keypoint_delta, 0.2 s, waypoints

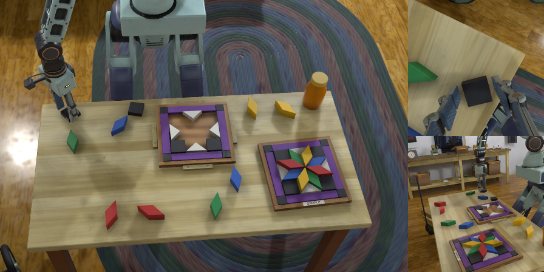R -375 1298 1014, 0 100 0, -71 0 70, 58. Base. Camera 1334, 4 81 58, 100 -4 0

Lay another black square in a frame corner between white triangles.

R500503500500500500500500500 B500500500
